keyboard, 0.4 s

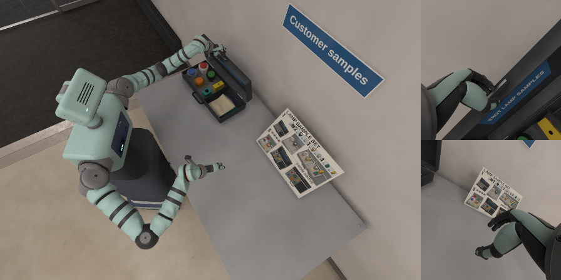R 6 1006 327, 14 96 23, 97 -19 17, 50, tips 13 8 104, 18 70 105, 3 70 105. L 49 911 1007, 21 97 15, -80 26 -55, 16, tips 14 -29 102, 18 -56 104, 3 -59 104. Base. Camera 1207, -1 90 44, 100 2 0

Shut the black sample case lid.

L> a7 f1 s4 i1 l2 x3 thumb 0 -1 0 index 0 2 0 middle 0 1 0
